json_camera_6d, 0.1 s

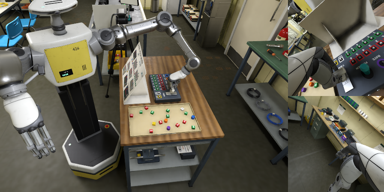R -313 124 548, -3 72 69, 57 58 -58, 104, tips 9 -10 133, 25 112 135, 7 113 135, -11 113 131. L 200 -61 1226, -2 73 68, 99 -8 12, 5, tips 16 -35 134, 17 -64 136, 7 -49 68, -11 -47 60. Base. Camera 899, 3 -72 -69
{"right": {"position": [-0.313, 0.124, 0.548], "rotation": [0.823, -0.372, 0.429, 0.567, 0.581, -0.584], "gripper": 0.104, "thumb": [0.009, -0.010, 0.133], "index": [0.025, 0.112, 0.135], "middle": [0.007, 0.113, 0.135], "ring": [-0.011, 0.113, 0.131]}, "left": {"position": [0.200, -0.061, 1.226], "rotation": [-0.146, -0.680, 0.719, 0.989, -0.085, 0.121], "gripper": 0.005, "thumb": [0.016, -0.035, 0.134], "index": [0.017, -0.064, 0.136], "middle": [0.007, -0.049, 0.068], "ring": [-0.011, -0.047, 0.060]}, "base": [0.000, 0.000, 0.000]}

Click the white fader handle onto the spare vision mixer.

{"right": {"position": [-0.313, 0.124, 0.548], "rotation": [0.823, -0.372, 0.429, 0.567, 0.581, -0.584], "gripper": 0.104, "thumb": [0.009, -0.010, 0.133], "index": [0.025, 0.112, 0.135], "middle": [0.007, 0.113, 0.135], "ring": [-0.011, 0.113, 0.131]}, "left": {"position": [0.199, -0.058, 1.230], "rotation": [-0.146, -0.679, 0.720, 0.989, -0.085, 0.120], "gripper": 0.000, "thumb": [0.020, -0.071, 0.117], "index": [0.024, -0.029, 0.117], "middle": [0.007, -0.049, 0.068], "ring": [-0.012, -0.047, 0.060]}, "base": [0.000, 0.000, 0.000]}
